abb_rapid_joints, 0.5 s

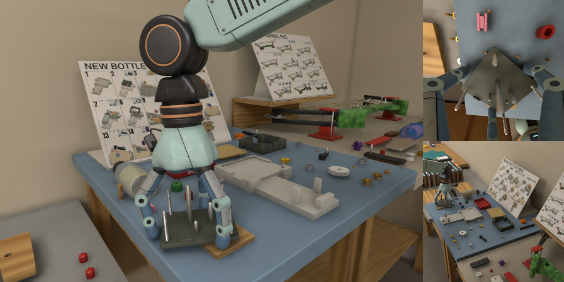R joints -13 57 51 2 70 148, 620 160 18, -9 4 -100, -71 -70 4, 110, tips 0 -57 147, 58 33 147, -58 30 147. Torso joints 283. Base. Camera 412 456 243, 48 -84 -26, -87 -50 -1
MoveAbsJ [-12.9,56.8,50.6,1.7,69.8,147.9], vmax, fine, tool0;
g_MoveTo 109.8;
Set_thumb [0.0,-56.6,146.6];
Set_index [57.7,32.5,146.6];
Set_middle [-58.5,30.3,146.7];
Set_torso [282.6];
Set_base [0.0,0.0,0.0];

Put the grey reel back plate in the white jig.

MoveAbsJ [-12.8,57.0,50.5,2.0,69.9,147.7], vmax, fine, tool0;
g_MoveTo 90.4;
Set_thumb [0.0,-47.6,146.7];
Set_index [52.7,30.9,147.5];
Set_middle [-50.3,29.7,147.7];
